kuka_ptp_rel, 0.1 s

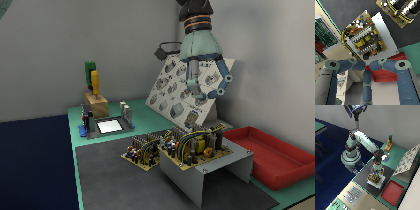R joints 11 17 77 -13 70 -39, 530 -156 196, 3 -26 -97, 84 53 -11, 11, tips 0 -14 132, 12 7 132, -12 7 133. Torso joints 93. Base. Camera 247 -522 330, 39 87 -31, 91 -41 1

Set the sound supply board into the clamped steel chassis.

PTP_REL {A1 0.10, A2 -0.60, A3 1.15, A4 -0.97, A5 -0.76, A6 -7.62}
GRIP(11.7)
